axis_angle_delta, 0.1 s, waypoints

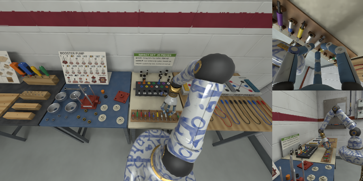R 366 -68 49, -37 8 -92, 7 -99 -12, 21, tips 0 -19 147, 16 9 146, -16 10 147. Base. Camera 16 154 727, 63 2 -78, 3 -100 0

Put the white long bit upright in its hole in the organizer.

position: -0.2 0.1 -1.8; rotation: -0.26 -0.90 -0.35 0.5; gripper: 2.1; thumb: 0.0 0.0 0.0; index: 0.0 -0.1 0.0; middle: 0.0 0.0 0.0
base: 0.0 0.0 0.0
